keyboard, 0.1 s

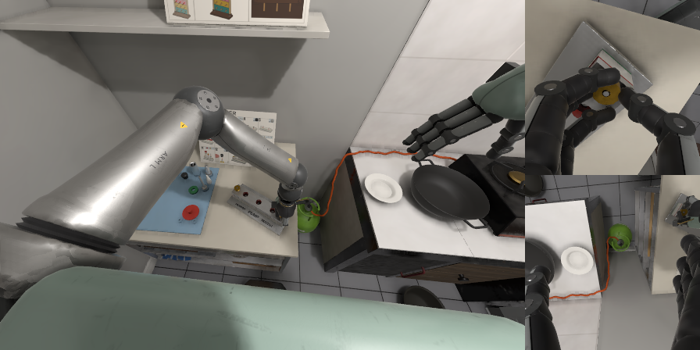R 376 243 244, 0 100 0, -99 0 10, 126, tips 0 -75 145, 23 74 147, 0 74 147, -23 74 147. L 84 700 307, -1 100 5, 6 5 -100, 23, tips 0 15 144, 23 -2 141, 0 -26 148, -23 -2 141. Base. Camera 1604, 0 80 60, 100 0 0

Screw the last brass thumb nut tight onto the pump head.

L> r1 x1 thumb 0 3 1 index 0 -2 1 middle 0 -5 1
